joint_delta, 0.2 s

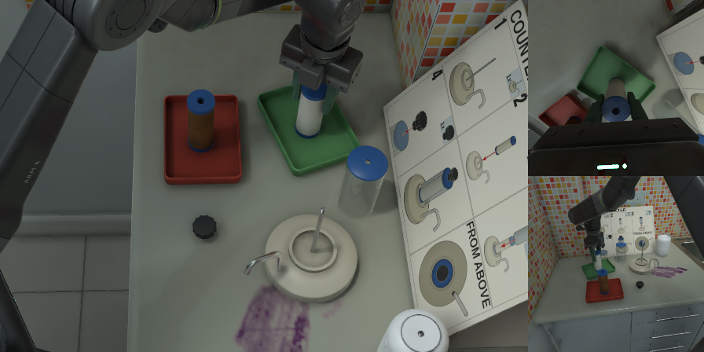R joints -15 55 57 0 68 -18, 696 100 85, 0 0 -100, 54 -84 0, 41. Torso joints 473. Camera 181 -508 1122, 31 43 -85, 86 -50 6

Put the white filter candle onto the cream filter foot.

R500500499500501500460
